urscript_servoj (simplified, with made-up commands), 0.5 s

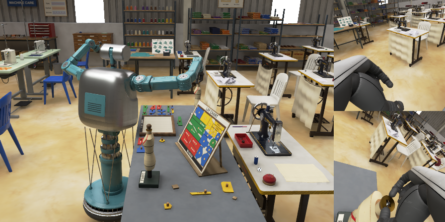R joints 130 82 -101 90 91 -71 14, 516 -495 292, 2 10 -99, 100 -6 1, 15, tips 17 26 107, 17 66 108, 7 45 65. L joints 99 75 -47 101 97 -83 52, 498 347 410, 11 -56 -82, -98 -20 0, 19, tips 15 -23 124, 16 -71 125, 7 -43 74. Torso joints 259. Base. Camera -1616 -1302 854, 84 43 -33, 46 -89 1
right: servoj([2.2768, 1.4254, -1.7645, 1.5750, 1.5920, -1.2470, 0.2525])
right: rq_move(216)
right: set_thumb([0.017, 0.026, 0.107])
right: set_index([0.017, 0.066, 0.108])
right: set_middle([0.007, 0.045, 0.065])
left: servoj([1.7227, 1.3053, -0.8166, 1.7676, 1.6857, -1.4447, 0.9134])
left: rq_move(204)
left: set_thumb([0.015, -0.023, 0.124])
left: set_index([0.016, -0.071, 0.125])
left: set_middle([0.007, -0.043, 0.074])
set_torso([0.259])
set_base([0.000, 0.000, 0.0000])

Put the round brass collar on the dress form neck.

right: servoj([2.2619, 1.4336, -1.7690, 1.5855, 1.5872, -1.2284, 0.2550])
right: rq_move(212)
right: set_thumb([0.017, 0.024, 0.107])
right: set_index([0.017, 0.067, 0.108])
left: set_index([0.016, -0.070, 0.125])
set_base([0.000, 0.000, 0.0001])
